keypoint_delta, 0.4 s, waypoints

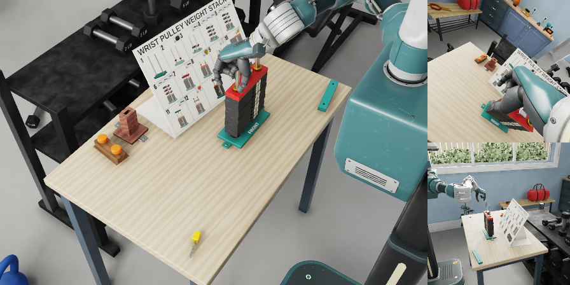R 43 819 931, -8 99 -13, -91 -2 42, 25, tips 15 20 125, 15 76 126, 6 43 74, -10 40 66, -22 39 60. Base. Camera 1108, 0 75 67, 100 0 0

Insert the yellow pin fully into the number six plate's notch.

R484563436484492476501493462t501510499i501489499m500500498r500499499l500500500 B499500500
